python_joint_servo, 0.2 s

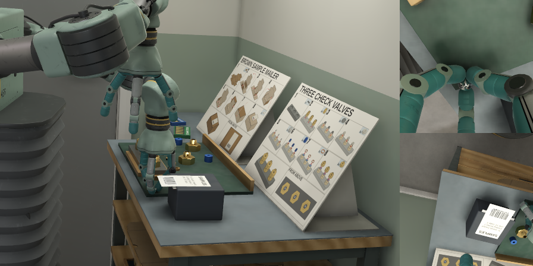R joints 104 35 -80 117 -115 125 131, 403 -136 256, 0 0 -100, 0 100 0, 142, tips 0 -82 147, 71 41 147, -71 41 147. L joints 72 32 -83 113 -143 114 61, 435 117 23, 0 0 -100, 94 33 0, 10, tips 0 8 146, 9 -5 146, -18 -10 146. Torso joints 329. Base. Camera 502 -1452 572, 2 97 -25, 100 0 7
right.servo_j([1.818, 0.616, -1.399, 2.045, -2.010, 2.181, 2.285])
right.gripper.move(0.142)
right.move_thumb(0.000, -0.082, 0.147)
right.move_index(0.071, 0.041, 0.147)
right.move_middle(-0.071, 0.041, 0.147)
left.servo_j([1.252, 0.560, -1.450, 1.969, -2.502, 1.989, 1.064])
left.gripper.move(0.010)
left.move_thumb(0.000, 0.008, 0.146)
left.move_index(0.009, -0.005, 0.146)
left.move_middle(-0.018, -0.010, 0.146)
torso.move(0.329)
base.move(0.000, 0.000, 0.000)

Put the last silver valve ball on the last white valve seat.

left.servo_j([1.261, 0.561, -1.447, 1.973, -2.495, 1.996, 1.063])
left.gripper.move(0.000)
left.move_thumb(0.000, 0.003, 0.143)
left.move_index(0.002, -0.002, 0.142)
left.move_middle(-0.009, -0.005, 0.143)
